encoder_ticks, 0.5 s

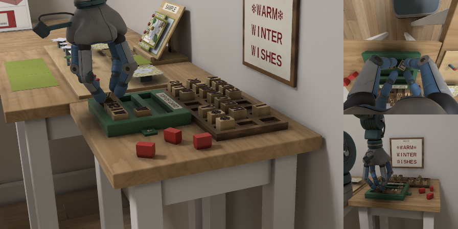R joints 39 -23 -8 142 -2 40 -56, 438 -167 57, 11 -1 -99, 75 66 8, 31, tips 0 -26 158, 24 0 158, 0 24 157, -24 0 158. Torso joints 515. Base. Camera 156 -1108 337, 38 87 -33, 91 -41 -4
2495,1781,1959,3665,2028,2501,1413,31,0,-26,158,24,0,158,0,24,157,-24,0,158,515,0,0,2048

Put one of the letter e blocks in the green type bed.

2474,1776,1951,3675,2032,2497,1435,29,0,-24,158,24,0,158,0,24,158,-24,0,157,515,0,0,2048
